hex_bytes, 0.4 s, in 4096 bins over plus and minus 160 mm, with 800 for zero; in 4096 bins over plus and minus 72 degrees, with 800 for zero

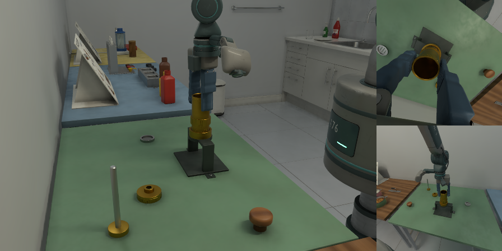R 48 263 825, 2 100 -1, 48 -2 -88, 50. Base. Camera 443, 0 36 93, 100 0 0

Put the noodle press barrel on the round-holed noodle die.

70D77B7F57FD7EED9C93B800800800
